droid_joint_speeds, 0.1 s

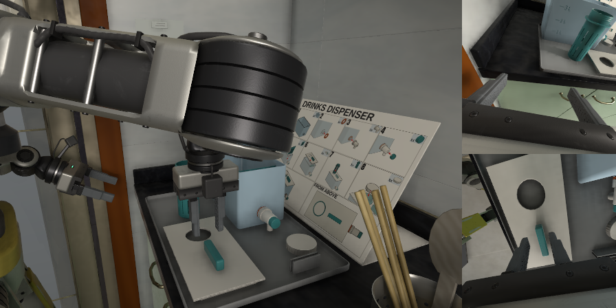R joints 78 59 -98 126 -106 79 -7, 337 -214 905, 0 0 -100, 97 -25 0, 36. L joints -58 4 -2 139 39 -24 -44, 263 151 880, 83 -32 -45, -36 -93 0, 110. Torso joints 459. Base. Camera 59 -656 1205, 58 76 -29, 80 -60 -1

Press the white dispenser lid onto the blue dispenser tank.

[-0.23, -0.10, -0.12, -0.25, -0.17, -0.14, -0.14, 0.68, 0.00, -0.01, 0.00, 0.00, -0.01, -0.01, 0.00, 0.00, -0.001, 0.000, 0.000, 0.00]
